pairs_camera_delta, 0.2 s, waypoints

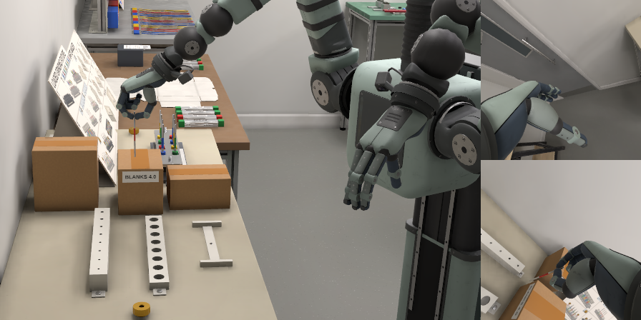R -226 -85 1688, -16 94 31, -98 -13 -12, 0, tips 14 31 90, 16 44 92, 5 36 59, -8 34 53. L 181 40 1082, -4 94 34, 72 -21 66, 81, tips 13 10 103, 18 -89 104, 3 -89 105, -11 -90 102. Base. Camera 718, 4 -94 -33

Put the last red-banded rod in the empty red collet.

R: position x=+5 y=-24 z=+50 rotation rx=-0.1 ry=+4.3 rz=+1.5 thumb thumb_x=+0 thumb_y=+1 thumb_z=-1 index index_x=+0 index_y=-1 index_z=-1 middle middle_x=+0 middle_y=+0 middle_z=+0 ring ring_x=+0 ring_y=+0 ring_z=+1 | L: position x=+0 y=+0 z=+0 | base forward=+0 left=+0 turn_left=+0.0
